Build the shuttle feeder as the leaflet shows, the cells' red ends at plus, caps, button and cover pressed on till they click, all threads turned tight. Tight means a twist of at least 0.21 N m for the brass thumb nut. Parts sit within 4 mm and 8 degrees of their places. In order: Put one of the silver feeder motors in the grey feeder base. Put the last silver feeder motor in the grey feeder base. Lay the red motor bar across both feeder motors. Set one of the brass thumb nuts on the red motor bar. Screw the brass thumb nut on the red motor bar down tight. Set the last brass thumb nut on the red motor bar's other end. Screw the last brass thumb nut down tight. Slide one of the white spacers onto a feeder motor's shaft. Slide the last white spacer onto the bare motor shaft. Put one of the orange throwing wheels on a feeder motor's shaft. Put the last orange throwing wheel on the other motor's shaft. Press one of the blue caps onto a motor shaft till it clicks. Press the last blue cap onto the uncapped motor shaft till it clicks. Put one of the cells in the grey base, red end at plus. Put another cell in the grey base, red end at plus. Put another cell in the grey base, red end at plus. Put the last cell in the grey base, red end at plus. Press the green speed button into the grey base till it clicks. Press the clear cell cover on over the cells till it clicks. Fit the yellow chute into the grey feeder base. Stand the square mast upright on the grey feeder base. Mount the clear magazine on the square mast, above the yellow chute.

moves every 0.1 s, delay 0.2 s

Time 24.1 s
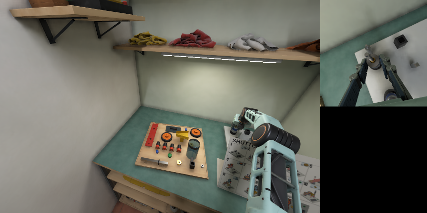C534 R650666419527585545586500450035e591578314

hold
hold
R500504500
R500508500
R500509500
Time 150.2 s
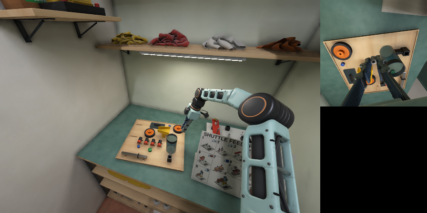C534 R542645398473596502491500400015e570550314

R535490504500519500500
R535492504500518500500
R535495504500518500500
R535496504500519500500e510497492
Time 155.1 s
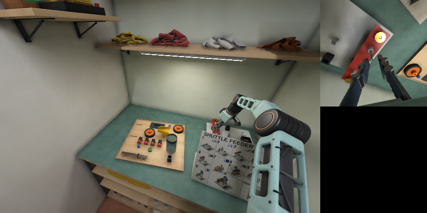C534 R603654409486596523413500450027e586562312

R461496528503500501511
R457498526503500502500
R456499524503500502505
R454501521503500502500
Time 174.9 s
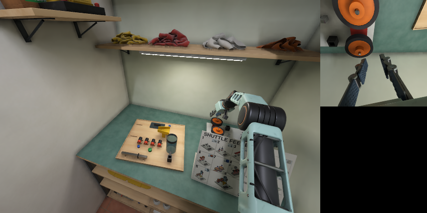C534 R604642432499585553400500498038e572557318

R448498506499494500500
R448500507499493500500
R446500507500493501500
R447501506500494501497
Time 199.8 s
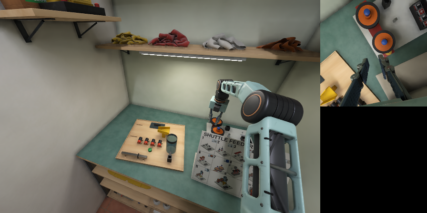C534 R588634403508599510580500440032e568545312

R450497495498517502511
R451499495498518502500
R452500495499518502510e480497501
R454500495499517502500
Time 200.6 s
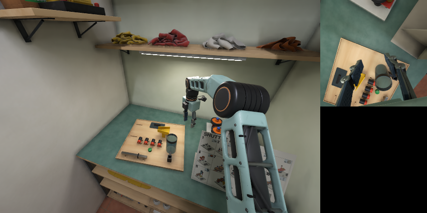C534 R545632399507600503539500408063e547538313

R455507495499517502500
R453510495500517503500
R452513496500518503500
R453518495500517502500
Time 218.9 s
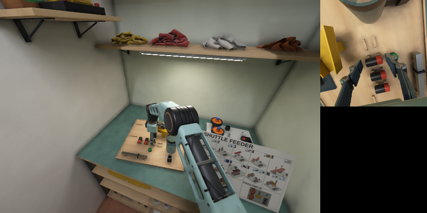C534 R488674397500600500479500402066e515563324

R500500500500500500460
R500500500500500500460
R500500500500500500460
R500500500500500500490
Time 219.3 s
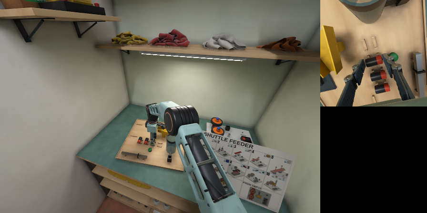C534 R488674397500600500479500402049e515563324

R500500500500500500490
R500500500500500500490
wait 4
R500491500
R500480500
R500466499
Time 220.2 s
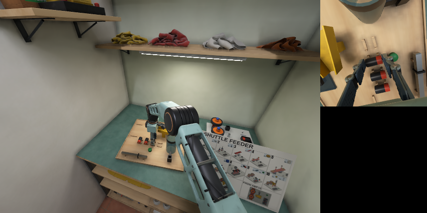C534 R488674397500600500479500402049e515563324

R500456500
R502449500
R508448500
R524458499499499500500
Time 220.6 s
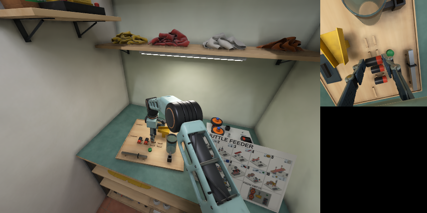C534 R488661396500600500479500402049e516556321

R541470499499498499500
R551482499499495499500
R553487499499490498500
R555491499499488496500
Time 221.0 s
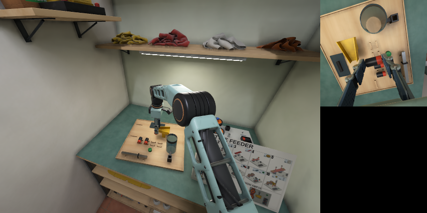C534 R495643396500600500480500402049e522545316

R555493499500487496500
R555495499500486496500e526491495
R555496499500485496500
R555497500500484496500
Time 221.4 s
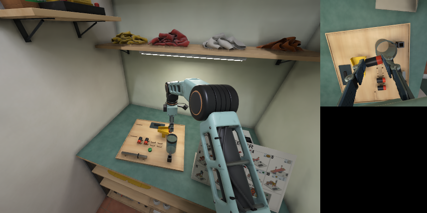C534 R522638395505600500498500400049e532539313

R554497500501483496500
R554497499501482495500
R555498499501482495500
R554499499501483496500
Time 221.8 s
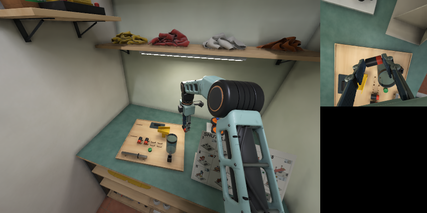C534 R546636395510599502522500403049e543536311

R554499499502482496500
R555498499503482496500
R553499499503483496500
R554500500503482496500
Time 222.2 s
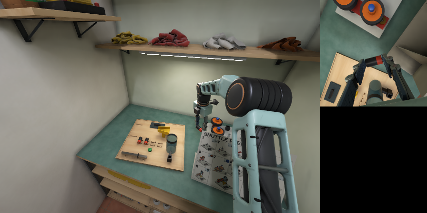C534 R570636394515599508548499412049e553534307

R555500500503482496500
R555500499503483497500e533503489
R555500499503483497500
R556500499503483498500
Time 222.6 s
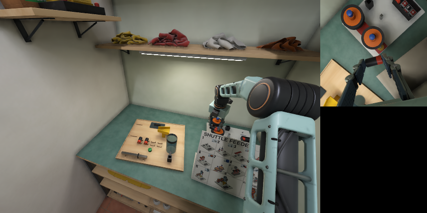C534 R591636394517597515567500426049e564533303

R555501500504484498500
R556501499504486498500
R555502499503487498500
R555503499503487498500
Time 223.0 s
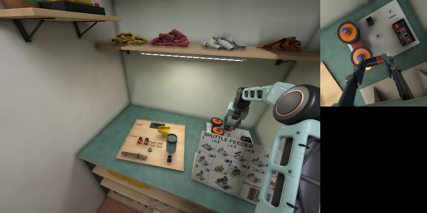C534 R618636393515596524586500448049e580537299

R554504499503489499500
R554505499502494499500
R552509499501498499500
R541522500
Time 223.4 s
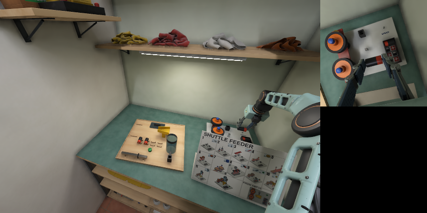C534 R642637393511594531594500465049e594548296

R528535500
R514544500
R504544500
R500534500
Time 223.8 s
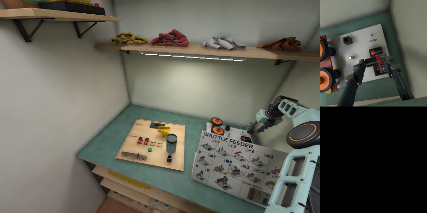C534 R660647392511594531595500467049e602565300

R499521501
R499510500
hold
hold
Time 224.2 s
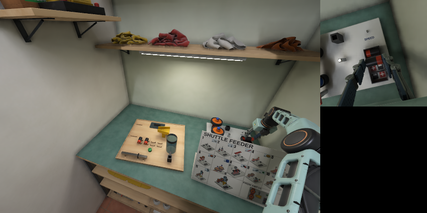C534 R661662392512594532594500467049e604572301

R500499500
R500500500
R499505500
R498509500
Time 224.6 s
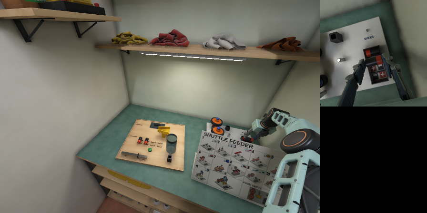C534 R661662392512594532594499467049e604572301

R499509500
R500506500
R501504500
R501503500
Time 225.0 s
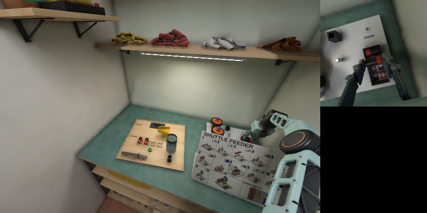C534 R660666392512594532594499467049e604573301

hold
hold
hold
R500504500
R500508500
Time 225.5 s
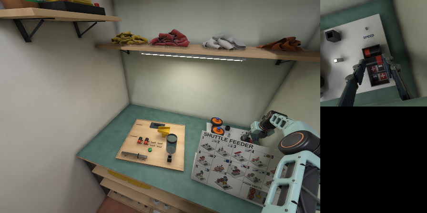C534 R661667392512594532594499467049e604574302

R499509500
R500506500500500500510
R500503500500500500507
hold
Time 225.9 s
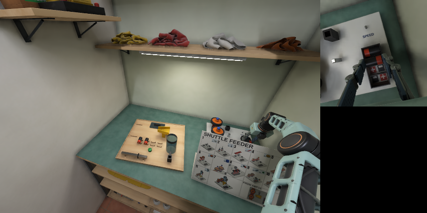C534 R660669392512594532594500467049e604575302

hold
hold
hold
R499492500
R498482500
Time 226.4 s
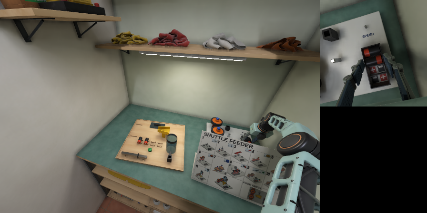C534 R661670392512594532594499467056e604576302

R491469500
R481462500e495466491
R468463501500497500500e492461490
R459469501499493501500e487462491
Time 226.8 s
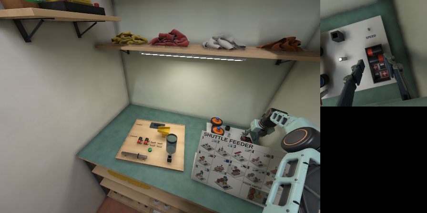C534 R658661392512594532594499467056e603570301

R452476502499490501500
R448482502498488501500
R445486502498486501500
R445489502498485501500
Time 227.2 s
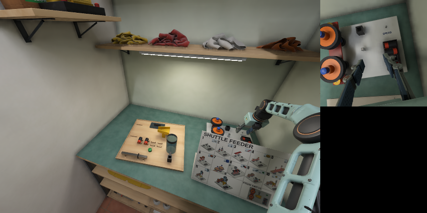C534 R639648393508594532597499478056e598553297

R446491502498485501500
R445493502498484501503
R445495502498484501500
R446496502498483500503
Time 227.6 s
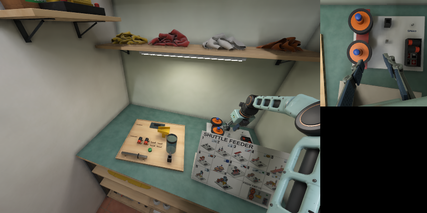C534 R615643394501595531600499500056e591543295

R444496502498482500500
R444497502497482500500e491498505
R445498502497481500500
R447499501498482500503
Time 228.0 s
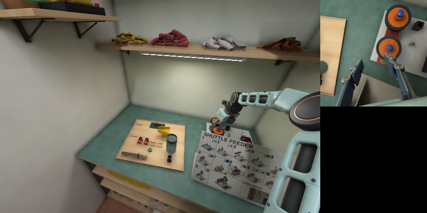C534 R591641395493596527597499526060e585539296

R444499501498481500500
R445499502498481499500
R445500502498482499500
R446501502499482500500
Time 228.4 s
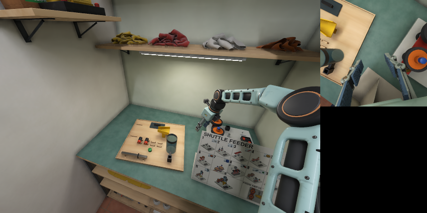C534 R567641396487597521585500552063e580538299

R445501502499482500500
R446502502498482499503
R445503501499482499503
R445503501499483499500
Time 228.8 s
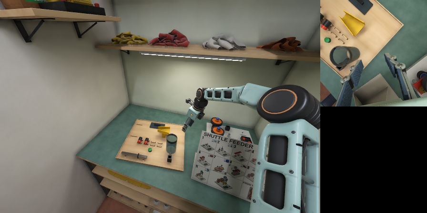C534 R543641397484597515568500573064e573540306

R446504501499484499500
R444505502499484499500e476515518
R446507502500486499500e475516518
R446508502500487499500e471517517
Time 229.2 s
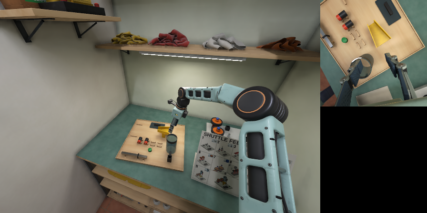C534 R519643398482598509547500588066e563544313

R444510502500487499500
R447513502500488499500
R448518501500491499500
R452523501501495500500
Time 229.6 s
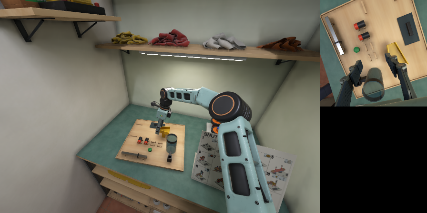C534 R495646399483598504528501596066e550552321

R459530502501498500500
R471533502
R484529501
R495520500
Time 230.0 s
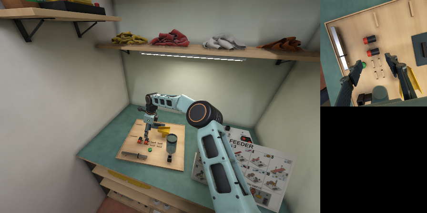C534 R476658399484599503521501598066e535562327

R500510500
hold
hold
hold
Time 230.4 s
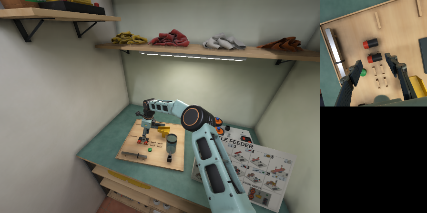C534 R473665399484599503521500598066e531568328

R499506501
R498513501
R499517500
R500517499
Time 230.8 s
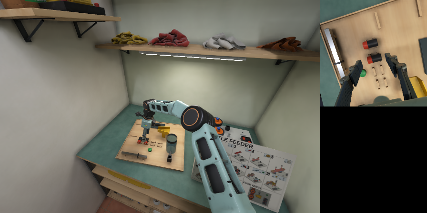C534 R473667400484599504521500598066e531568329

R500513500
R500509500
R500504500
hold
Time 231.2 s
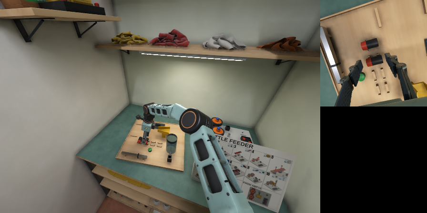C534 R472673400484599503521500598066e531572330

hold
R500500500500500500460
R500500500500500500460
R500500500500500500460
R500500500500500500460
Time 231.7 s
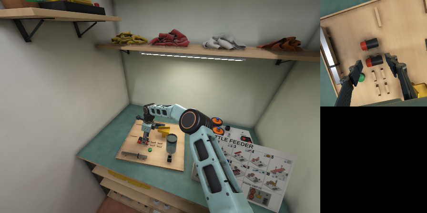C534 R472674400484599504521500598064e530573330

R500500500500500500490
R500500500500500500490
R500500500500500500490
hold
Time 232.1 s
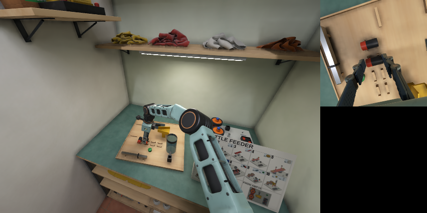C534 R472674400484599504521500598049e530573330

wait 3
R500491500
R501480500
R504466499e508483496
R509458499
R519455498499502500500
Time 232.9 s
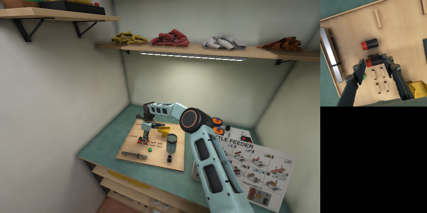C534 R473670400484599504521500598049e531570329

R527457498499504501500
R537462498500507501500
R543468497500510501500
R548475497500512501500
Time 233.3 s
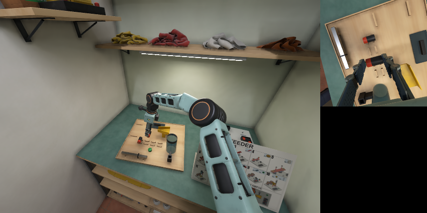C534 R480651399483598505524500597049e539558325

R550480496499513501500
R552485496499514501500
R553487497500514501500
R553490497501515501500e529484481
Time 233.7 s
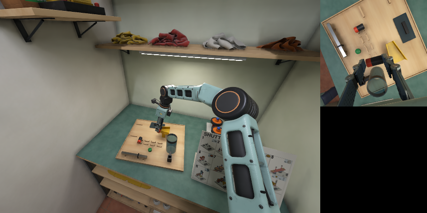C534 R501639397483598508541500591049e552546317

R553492497501515501500
R555493496500516501500
R554494496500517501500
R554495496501517501500
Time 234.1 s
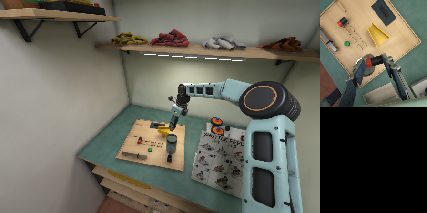C534 R524635396483598514561499580049e564538308

R553496497501517501500
R554497497501518501500
R555498496501518500500
R554499496502517500500
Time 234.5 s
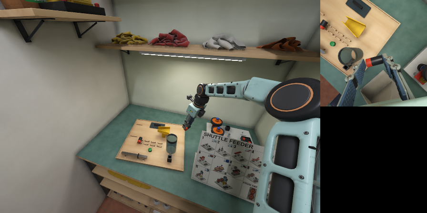C534 R548633394485597519579500561049e572533300

R555500496502518500500
R553500497502517500500
R554501497502517500500
R555502496502517500500e515504492
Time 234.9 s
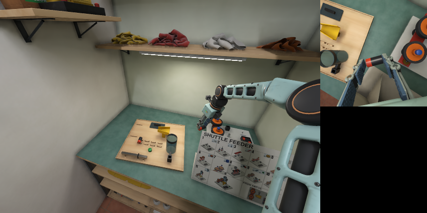C534 R572632392490596525593500538049e578531293

R555502496502517500500
R554503496502516500500
R555504496502516500500
R555506496501516500500
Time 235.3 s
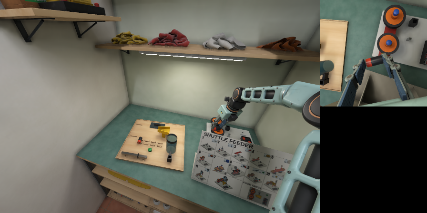C534 R593633390496596529599500516049e584532290

R554507497501515499500
R554509497502514499500
R554511496502513499500
R553514496502512499500
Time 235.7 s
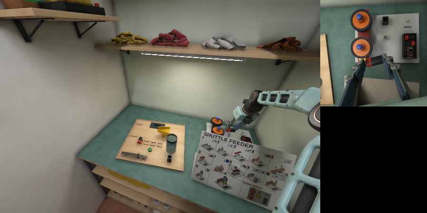C534 R619635388503595531599500489049e589537290

R551518496501511499500
R547524496501508499500
R542530497501504499500
R532536498501502499500
